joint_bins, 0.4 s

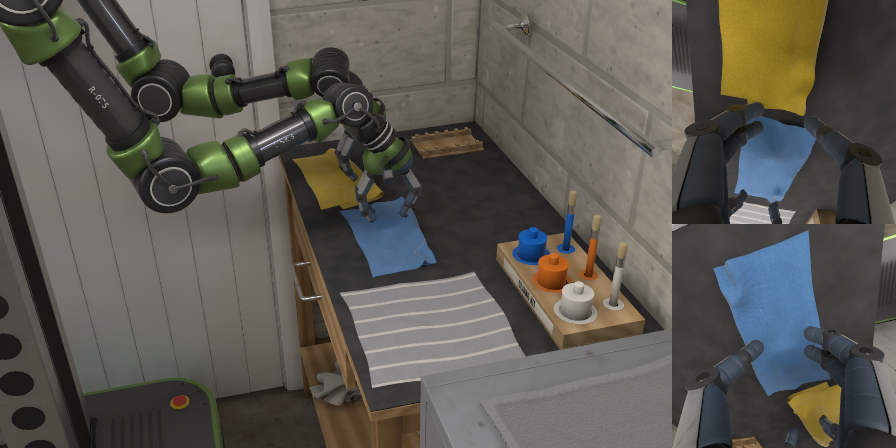R joints -14 17 86 -16 -67 -155, 625 -115 873, -1 1 -100, -99 17 1, 44, tips 0 -31 145, 12 30 146, -12 30 147. L joints -20 20 82 -20 -69 -149, 627 62 874, -2 0 -100, 99 17 -2, 44, tips 0 31 145, 12 -30 147, -12 -30 146. Torso joints 658. Base. Camera 279 -1359 1649, 16 83 -53, 97 -22 -5

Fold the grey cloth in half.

154 116 140 139 131 112 90 128 128 128 128 128 128 128 128 128 105 136 112 120 132 141 89 128 128 128 128 128 128 128 128 128 128 128 128 128
